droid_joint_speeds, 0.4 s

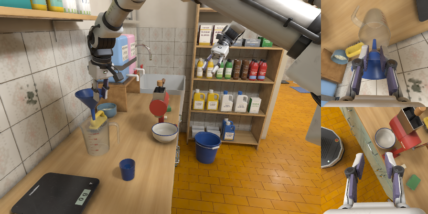R joints 130 3 82 47 -64 37, 623 -125 346, -6 69 -72, 93 30 21, 40. L joints 123 13 67 -10 -41 6, 726 379 286, 25 4 -97, -19 98 0, 21. Torso joints 817. Camera 51 615 537, 72 -57 -40, -61 -79 1

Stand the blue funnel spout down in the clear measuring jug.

[0.00, 0.00, 0.00, 0.00, 0.00, 0.00, 0.58, -0.25, 0.01, 0.06, 0.04, 0.34, -0.03, 0.90, 0.000]
